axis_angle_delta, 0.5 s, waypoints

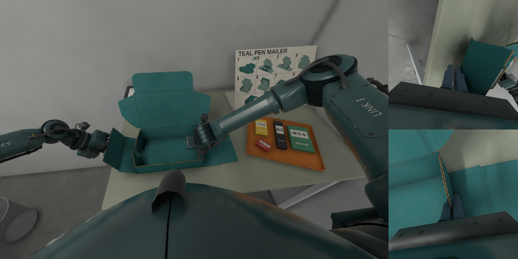R 457 -70 18, 43 1 -90, 1 -100 -1, 3. L 445 253 43, 8 -58 -81, 9 -81 58, 6. Base. Head -7 50. Camera 104 -8 548, 64 -8 -76, -12 -99 0

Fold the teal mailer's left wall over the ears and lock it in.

right position: -0.1 -0.2 -1.2; rotation: -0.60 0.66 -0.46 1.2; gripper: 0.3
left position: 0.0 -4.5 2.0; rotation: -0.99 -0.11 -0.04 8.7; gripper: 4.8
base: 0.0 0.0 0.0
head: -0.3 -0.5
